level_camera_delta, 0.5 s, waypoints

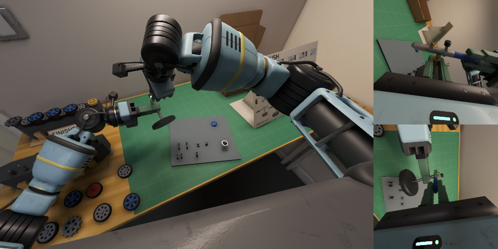R -105 289 370, -29 86 42, -43 -50 75, 11. L -110 362 375, 91 13 40, 30 -86 -41, 13. Base. Head -11 50. Camera 1345, 0 77 64, 100 0 0

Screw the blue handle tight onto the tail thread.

R500501500515453477507 L500497500500500499487 B500500500 E500500
